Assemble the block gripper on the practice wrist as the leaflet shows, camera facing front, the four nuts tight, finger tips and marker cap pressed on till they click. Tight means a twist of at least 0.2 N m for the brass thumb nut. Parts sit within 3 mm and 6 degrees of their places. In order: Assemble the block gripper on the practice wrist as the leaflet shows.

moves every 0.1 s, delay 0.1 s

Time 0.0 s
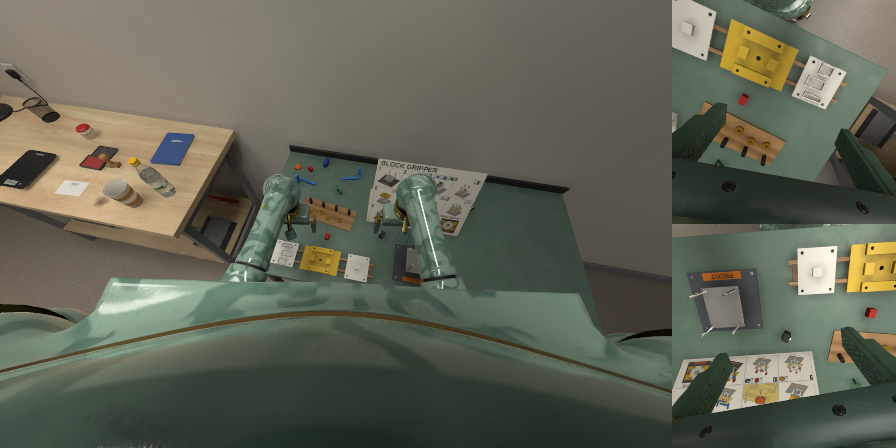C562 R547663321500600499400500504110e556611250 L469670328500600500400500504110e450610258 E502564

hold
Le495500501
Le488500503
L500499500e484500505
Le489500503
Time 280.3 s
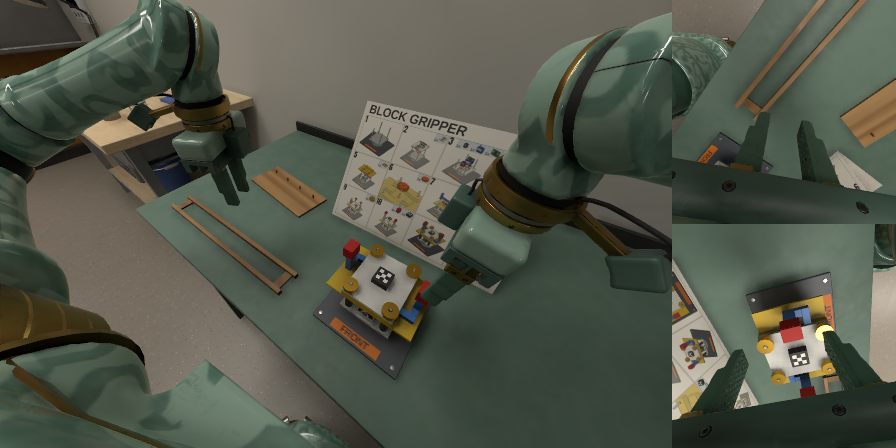C545 R541567286490599507437499422077e609526248 L457567330500600500516500599029e391535310 E529546

R545496473498502498500e530500461
R546497472498502498500e528501458
R545498473498501498500e525503457
R545498472498501498500
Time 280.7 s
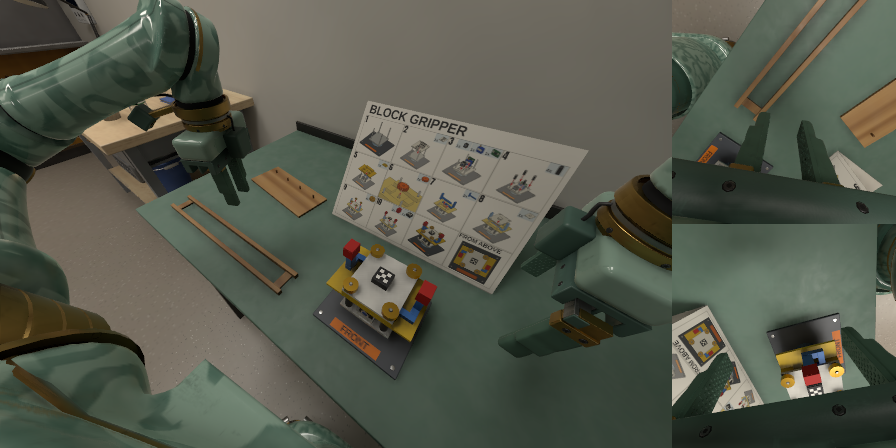C545 R560565275492600506436499424110e621527231 L457567330500600500516500599029e391535310 E529546

R544499472497502498500
R545500472497502498500
R545501473498502497500
R545501473498501497500
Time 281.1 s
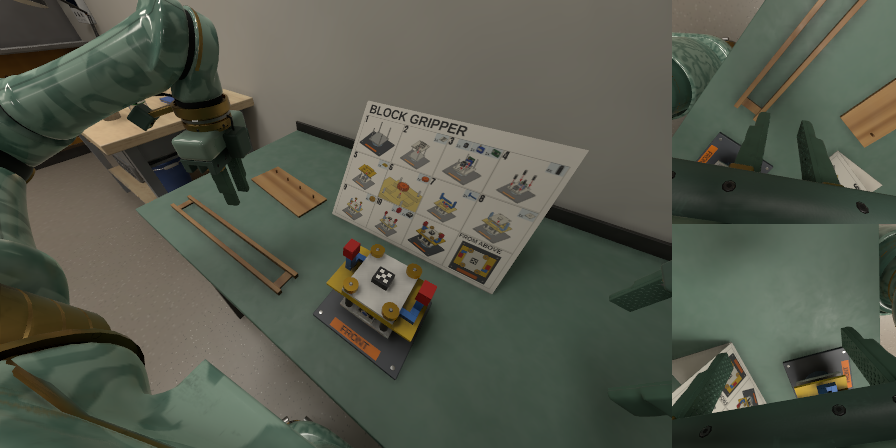C545 R579565264495600504434499425110e628529210 L457567330500600500516500599029e391535310 E529546

R545501473498501498500
R545501473498502498500
R545502473498502498500
R544503473498502498500
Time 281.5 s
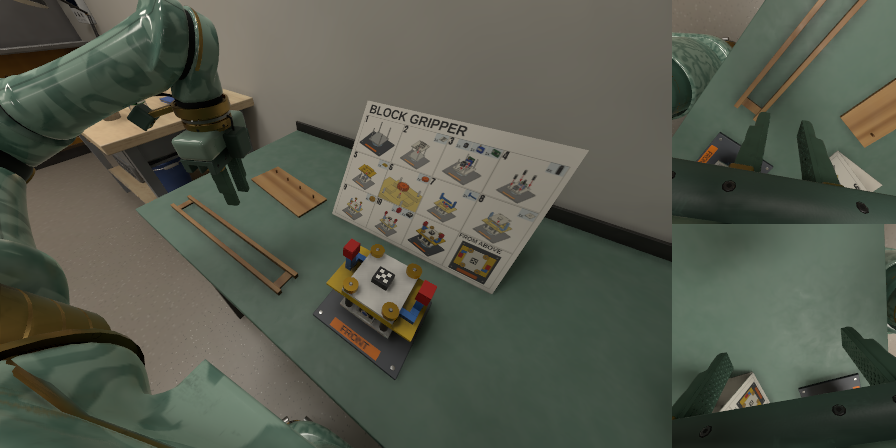C545 R598565253496600502432499427110e630532189 L457567330500600500516500599029e391535310 E529546

R537503477498502497500
R527503483498501497500
R515502490498501498500
hold
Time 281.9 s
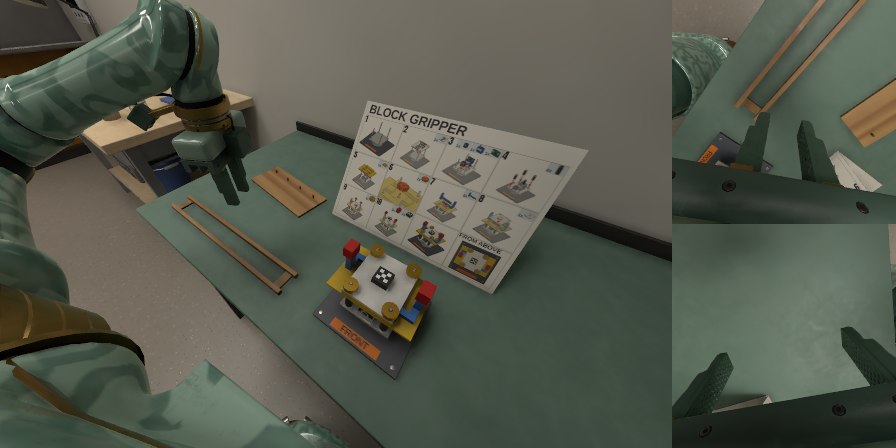C545 R609566245499600500431499428110e628535179 L457567330500600500516500599029e391535310 E529546

hold
R500500500
hold
hold
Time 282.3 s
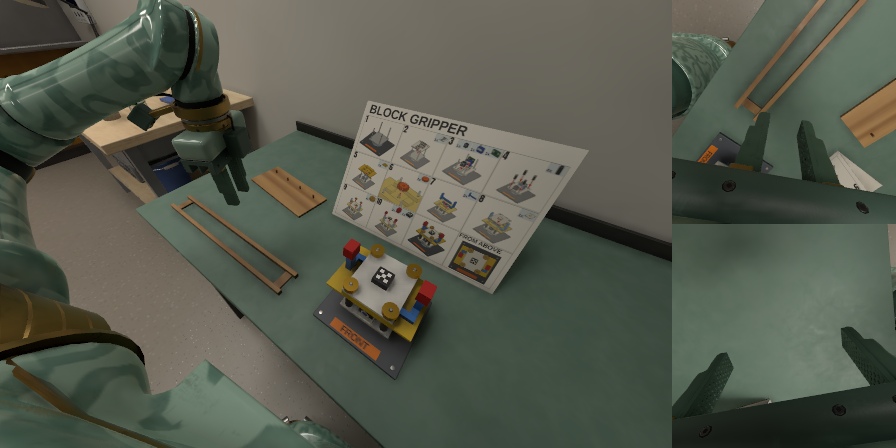C545 R610566245500600499430499428110e628535179 L457567330500600500516500599029e391535310 E529546

hold
hold
hold
hold
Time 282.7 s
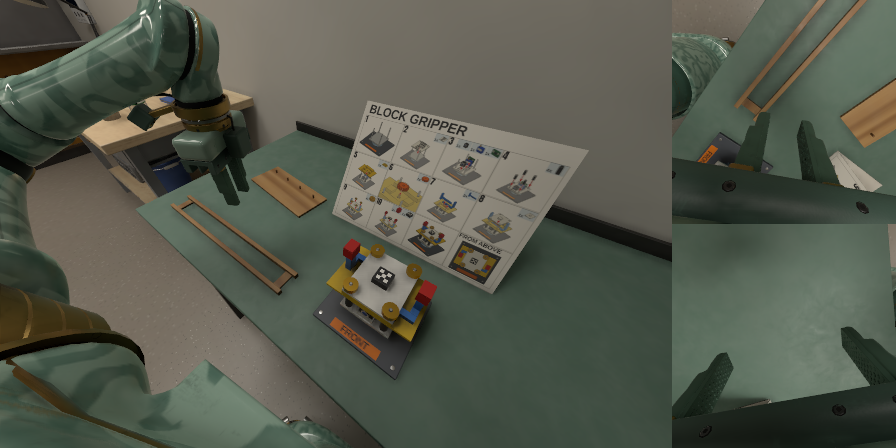C545 R610566245500600499430499428110e628535179 L457567330500600500516500599029e391535310 E529546

hold
hold
hold
hold
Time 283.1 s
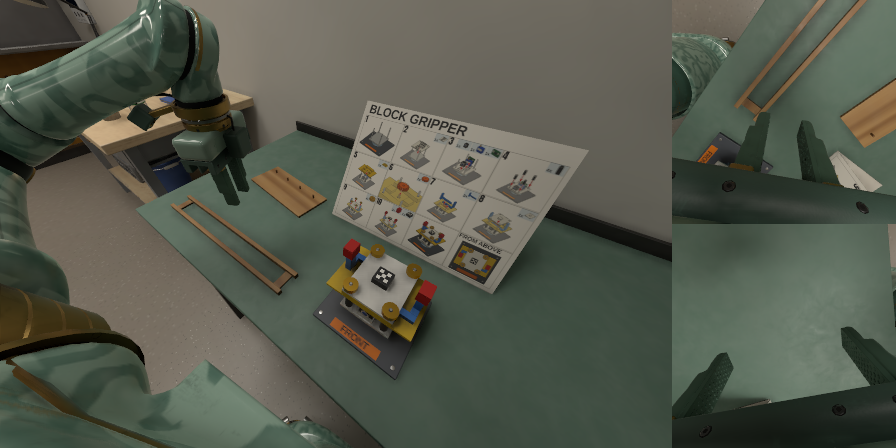C545 R610566245500600499430499428110e628535179 L457567330500600500516500599029e391535310 E529546

done
